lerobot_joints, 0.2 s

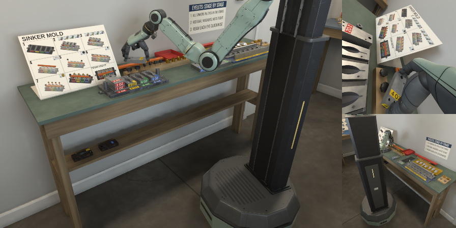R joints 47 28 101 4 -88 -25, 532 -461 950, -8 -22 -97, 91 -42 2, 103, tips 19 -3 149, 30 120 151, 8 118 150, -14 51 67. Torso joints 621. Base. Camera 881 979 1420, -31 -81 -49, -93 36 -1
{"j1.pos": 47.1, "j2.pos": 27.9, "j3.pos": 100.5, "j4.pos": 3.7, "j5.pos": -88.4, "j6.pos": -25.4, "grip.pos": 89, "thumb_x.pos": 18.8, "thumb_y.pos": -3.0, "thumb_z.pos": 148.5, "index_x.pos": 30.3, "index_y.pos": 120.5, "index_z.pos": 150.7, "middle_x.pos": 7.8, "middle_y.pos": 117.8, "middle_z.pos": 149.8, "ring_x.pos": -14.3, "ring_y.pos": 51.4, "ring_z.pos": 67.1, "t1.pos": 621.1, "forward.pos": 0.0, "left.pos": 0.0, "turn_left.pos": 0.0}

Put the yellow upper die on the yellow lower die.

{"j1.pos": 38.0, "j2.pos": 27.1, "j3.pos": 103.3, "j4.pos": -10.4, "j5.pos": -91.9, "j6.pos": -8.5, "grip.pos": 76, "thumb_x.pos": 19.8, "thumb_y.pos": 36.6, "thumb_z.pos": 147.7, "index_x.pos": 29.6, "index_y.pos": 102.8, "index_z.pos": 154.6, "middle_x.pos": 7.4, "middle_y.pos": 97.4, "middle_z.pos": 148.8, "ring_x.pos": -14.3, "ring_y.pos": 51.5, "ring_z.pos": 67.0, "t1.pos": 621.2, "forward.pos": 0.0, "left.pos": 0.0, "turn_left.pos": 0.0}
